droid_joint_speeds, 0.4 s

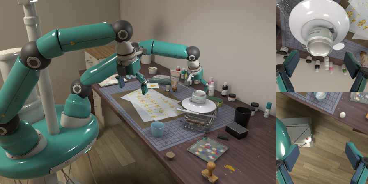R joints -42 42 54 -4 88 -47, 458 121 1110, 0 25 -97, 100 0 0, 95. L joints 24 39 50 -41 72 66, 547 591 970, 4 41 -91, -100 9 0, 92. Torso joints 478. Camera 910 -496 1443, -52 75 -41, 82 57 -1

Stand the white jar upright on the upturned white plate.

[0.00, 0.01, -0.01, 0.00, 0.00, 0.00, 0.01, -0.12, -0.74, 1.07, -0.10, -0.16, 0.32, 0.01, 0.000]
